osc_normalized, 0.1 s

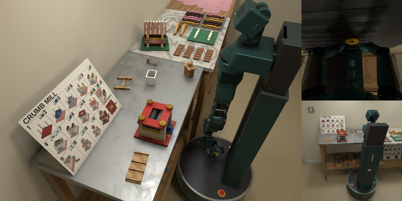R 3 -79 287, -64 5 -77, -44 -84 32, 47, tips 0 -32 152, 28 16 153, -28 16 152. Base. Camera 89 965 1700, 28 -67 -69, -92 -39 0

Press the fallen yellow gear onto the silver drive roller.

[0.001, 0.001, -0.025, 0.000, 0.000, 0.000, 0.36, 0.000, 0.000, 0.000, 0.000, 0.000, 0.000, 0.000, 0.000, 0.000, 0.000, 0.000, 0.000]
